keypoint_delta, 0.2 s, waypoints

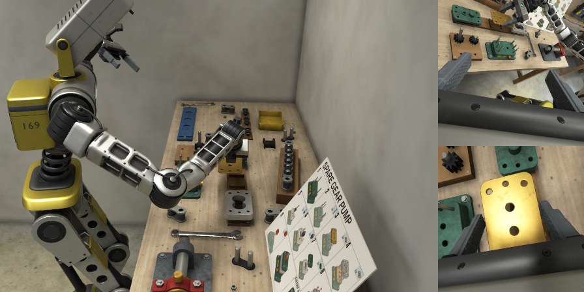R 55 723 1268, 1 79 61, 100 -1 -1, 81. L -327 477 1510, 69 47 -54, -40 -37 -84, 110. Base. Camera 826, 1 47 88, 100 -2 0

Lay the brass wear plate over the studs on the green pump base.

R455469500509498500489499501 L500500500 B500500500
